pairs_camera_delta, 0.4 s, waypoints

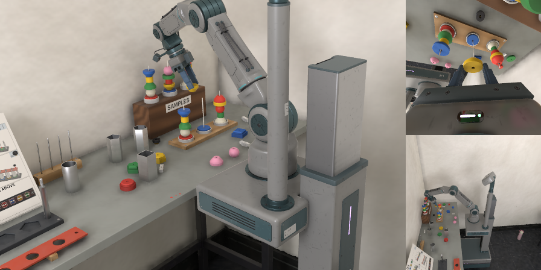R -38 -191 1979, 45 86 22, 30 -38 87, 43. Base. Camera 789, -5 -92 -39

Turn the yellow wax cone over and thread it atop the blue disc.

position x=+33 y=+12 z=-5 grip=-10 | base forward=+0 left=+0 turn_left=+0.0
